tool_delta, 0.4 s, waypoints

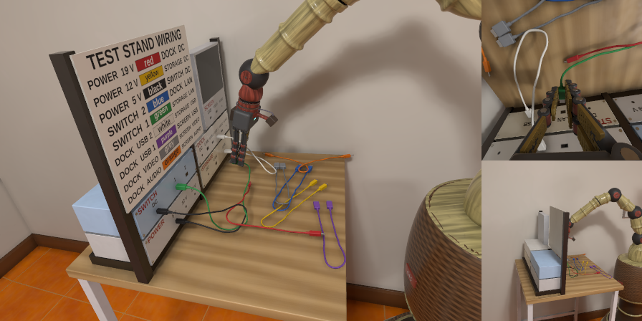R -52 461 861, -25 96 10, -42 -1 -91, 13. Base. Camera 549, -5 48 88, 99 10 0

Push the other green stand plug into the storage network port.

R468491522496500484487
